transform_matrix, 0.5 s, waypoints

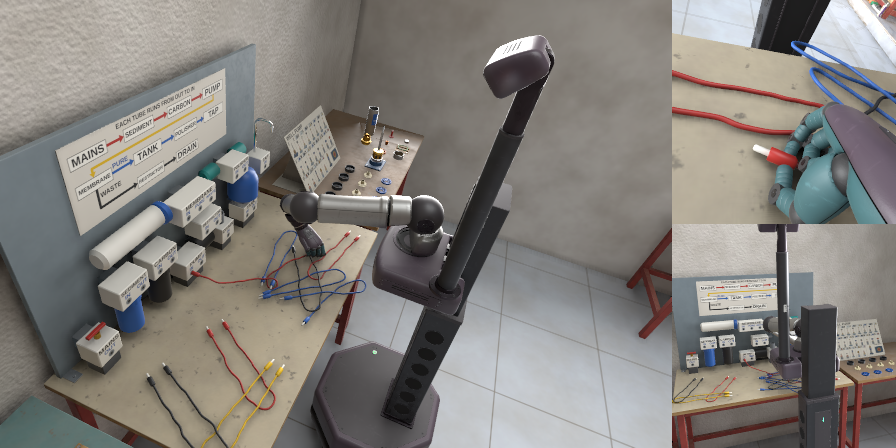R 416 -147 -6, -13 -22 -97, -87 49 0, 0, tips 18 39 104, 18 60 106, 7 44 69, -10 40 62, -21 39 56. Base. Camera 40 1081 1161, 20 -76 -62, -92 -36 14
matrix: -0.469 -0.874 -0.126 0.416 -0.845 0.486 -0.223 -0.147 0.256 0.002 -0.967 -0.006; gripper: 0.000; thumb: 0.018 0.039 0.104; index: 0.018 0.060 0.106; middle: 0.007 0.044 0.069; ring: -0.010 0.040 0.062; little: -0.021 0.039 0.056
base: 0.000 0.000 0.000

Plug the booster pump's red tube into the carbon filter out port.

matrix: -0.500 -0.855 -0.136 0.416 -0.827 0.518 -0.219 -0.146 0.258 0.003 -0.966 0.015; thumb: 0.019 0.053 0.097; index: 0.021 0.046 0.101; middle: 0.006 0.044 0.064; ring: -0.010 0.041 0.057; little: -0.021 0.041 0.052
